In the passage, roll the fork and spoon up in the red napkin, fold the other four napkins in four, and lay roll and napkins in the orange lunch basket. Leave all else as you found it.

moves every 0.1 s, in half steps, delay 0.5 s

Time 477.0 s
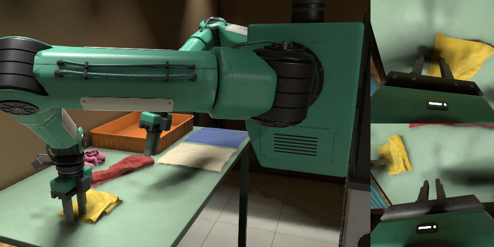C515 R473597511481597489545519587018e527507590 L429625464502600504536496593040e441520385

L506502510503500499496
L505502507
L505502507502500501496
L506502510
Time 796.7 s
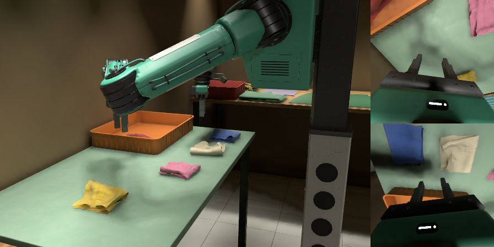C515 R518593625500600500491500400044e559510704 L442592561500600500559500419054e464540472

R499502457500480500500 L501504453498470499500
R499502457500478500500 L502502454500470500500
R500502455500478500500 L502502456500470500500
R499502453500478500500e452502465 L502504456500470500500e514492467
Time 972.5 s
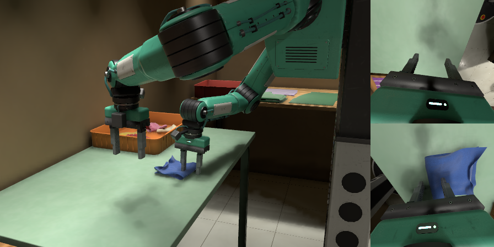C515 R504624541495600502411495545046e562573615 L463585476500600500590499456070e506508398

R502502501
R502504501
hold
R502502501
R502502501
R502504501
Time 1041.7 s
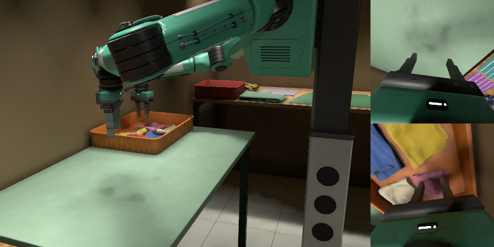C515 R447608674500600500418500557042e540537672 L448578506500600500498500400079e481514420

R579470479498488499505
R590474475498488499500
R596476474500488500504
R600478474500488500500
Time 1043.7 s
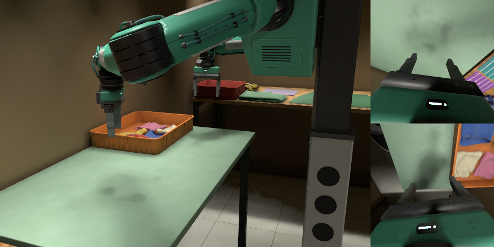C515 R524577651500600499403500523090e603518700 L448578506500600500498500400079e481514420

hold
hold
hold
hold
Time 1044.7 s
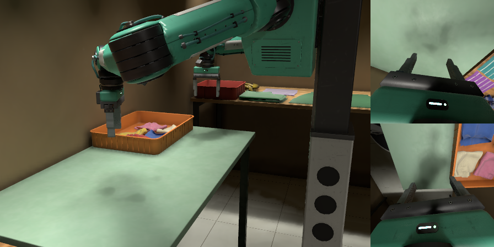C515 R524577651500600499403500523090e603518700 L448578506500600500498500400079e481514420

done
